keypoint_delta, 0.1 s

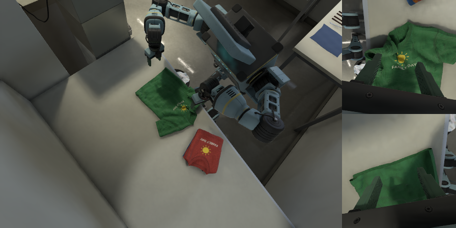R -26 961 768, 0 100 0, 77 0 64, 66. L 230 953 469, -7 100 1, -90 -6 -42, 63. Base. Camera 1117, 7 92 39, 100 -8 0

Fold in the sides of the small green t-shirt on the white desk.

R506513499505500502496500499 L506509502489498515497503495 B500500500
